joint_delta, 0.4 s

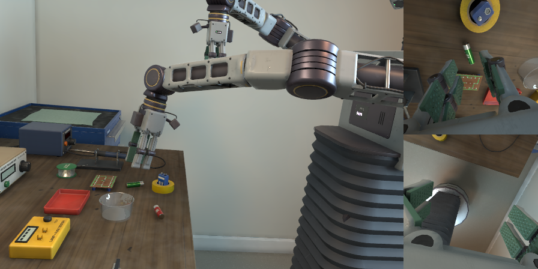R joints 124 40 -104 93 -64 97 -129, 562 -168 339, 0 0 -100, 0 -100 0, 112. L joints 97 -4 -117 40 -77 72 -112, 767 -2 83, 21 9 -97, -43 90 -1, 39. Torso joints 280. Camera 695 908 389, -11 -97 -23, -99 8 10

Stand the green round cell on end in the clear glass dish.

L458475495439493485480488
